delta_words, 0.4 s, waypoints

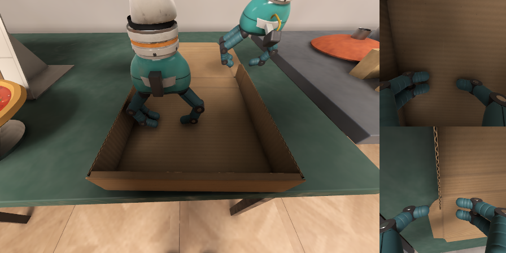R 139 168 367, -8 95 29, -100 -8 -1, 45, tips 0 -32 129, 12 30 131, -12 30 131. L -43 216 193, 0 100 0, 100 0 -2, 45, tips 0 32 129, 12 -31 130, -12 -30 130. Base. Head 0 50. Camera 218, 0 76 64, 100 0 0

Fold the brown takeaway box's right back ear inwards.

R left 27 down 25 away 1 ccw 1 open 1t500500500i500501500m500500500 L down 6 tipaway 0 open 1t500500501i500500502m500499502
